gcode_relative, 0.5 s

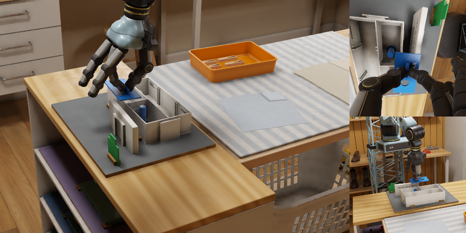R 716 -149 137, -15 7 -99, -96 24 16, 0, tips 0 -13 175, 30 99 175, 0 9 177, -30 99 175. Camera -104 -1151 755, 62 62 -48, 72 -70 2

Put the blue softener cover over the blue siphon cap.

G91 G1 X18.7 Y-59.7 Z-22.2 A0.5 B0.5 C-0.9 S0.0
